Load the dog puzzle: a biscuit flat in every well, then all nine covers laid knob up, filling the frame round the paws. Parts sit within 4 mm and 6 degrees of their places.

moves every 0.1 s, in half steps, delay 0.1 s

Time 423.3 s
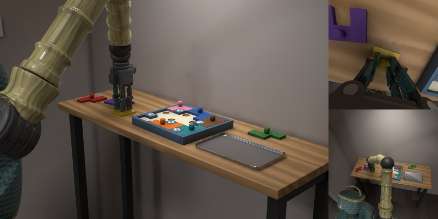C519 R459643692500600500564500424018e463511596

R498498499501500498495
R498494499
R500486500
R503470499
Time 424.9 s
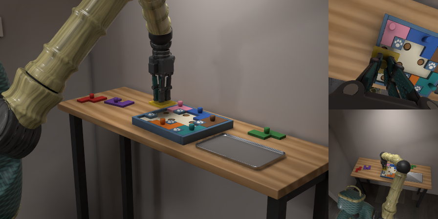C519 R499628670500600501566501425015e481509567

hold
hold
hold
hold
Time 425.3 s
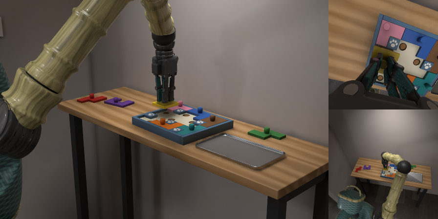C519 R501628669500600500566500425015e482510566

R500516500
R498532499
R497536501
R499524502
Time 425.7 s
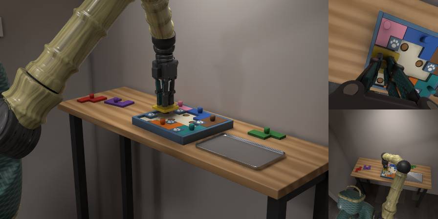C519 R501632669500600500566500425015e483511567

R500516500
R500514500
R500516500
R499514502e509510505
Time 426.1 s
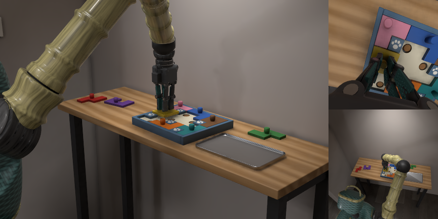C519 R501636669500600500566500425015e483512569

R499508502
hold
hold
R500502500500498500512
hold
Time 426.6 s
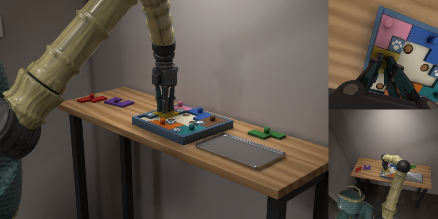C519 R501638669500600500566500425015e484513570

R499502502500500500500
hold
R498496499
R498488499
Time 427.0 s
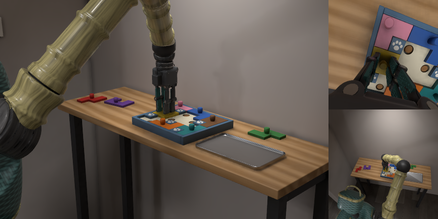C519 R501638670500600500567500426027e485513570

R500480500500500500505
R500476500
R497476503
R486484512
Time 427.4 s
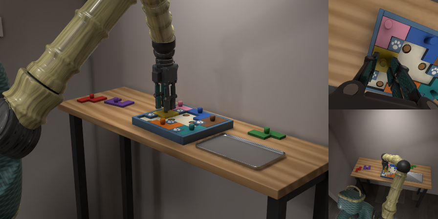C519 R501635669500600500567500426032e484512569

R469494524
R448500542
R431500557500502500500e470500553
R419500566e465502560
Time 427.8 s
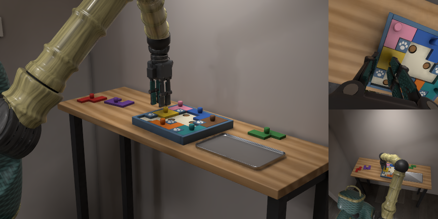C519 R494633675500600500567500426032e480511573

R414500571e458502564
R414500571e454502565
R412500570500502500500e454506565
R411500572
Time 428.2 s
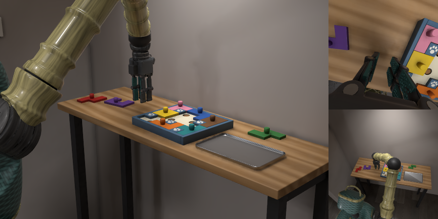C519 R476633690500600500566500425032e471511587

R414500571
R414500571
R414500571e453516558
R414500571502502501500e454520557
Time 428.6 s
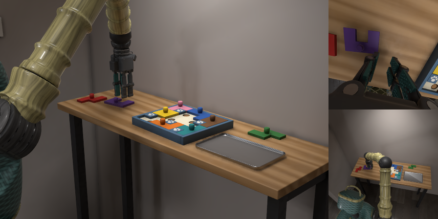C519 R457633705500600499566499424032e459513602

R414500571e450520557
R414500571e445524558
R414500571e446526556
R419500566502502501500e447528552
